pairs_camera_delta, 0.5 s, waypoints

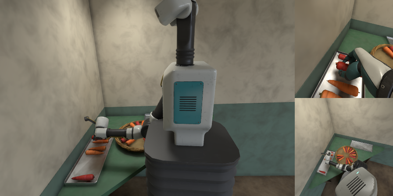R -372 280 1154, -43 84 32, 4 -33 94, 13, tips 15 27 124, 15 67 125, 7 43 66, -10 40 59, -21 40 53. Base. Camera 717, -5 -94 -34

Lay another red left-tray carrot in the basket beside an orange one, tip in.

position x=+129 y=-49 z=+49 rotation rx=-5.6 ry=-0.7 rz=-0.4 grip=-13 thumb thumb_x=+1 thumb_y=+18 thumb_z=-5 index index_x=+3 index_y=-19 index_z=-6 middle middle_x=+0 middle_y=+1 middle_z=-3 ring ring_x=+0 ring_y=+1 ring_z=-1 little little_x=+0 little_y=+1 little_z=-2 | base forward=+0 left=+0 turn_left=+0.0
